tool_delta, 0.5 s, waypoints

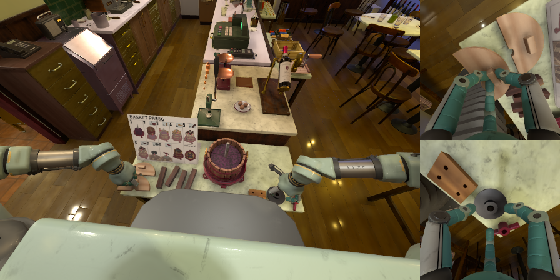R 311 675 202, 0 100 0, 98 0 22, 59, tips 0 -37 146, 33 19 146, -32 19 146. L -348 667 244, 0 100 0, 5 0 100, 8, tips 0 19 146, 6 -5 146, -8 -5 144. Base. Head 5 54. Camera 1389, 0 81 58, 100 0 0

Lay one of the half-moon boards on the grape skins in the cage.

R500500500500500500501t500500500i499500500m500500500 L407496423501500580492t500485492i488515489m509509493 B500500500
